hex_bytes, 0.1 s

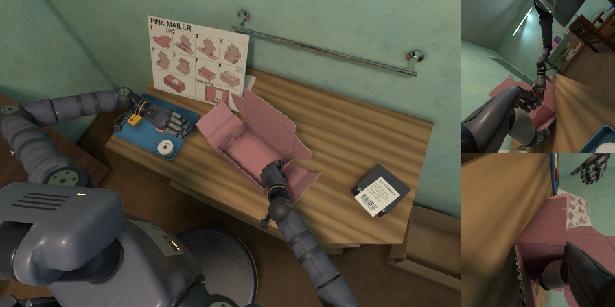R 65 926 345, 50 69 52, -71 -1 71, 0, tips 14 36 125, 21 50 124, 4 52 124, -12 49 121, -28 50 109. L -287 828 474, 54 83 -10, -66 50 56, 47, tips 15 -16 124, 21 -78 126, 4 -78 125, -13 -78 122, -27 -80 109. Base. Camera 945, -11 90 42, 99 12 0

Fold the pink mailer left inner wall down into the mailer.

800800800800800800FFF80080080080080080080080080080080080080080080075B8D280F7B87D67CB80F800800800800800800800800800800800800800800800800800800
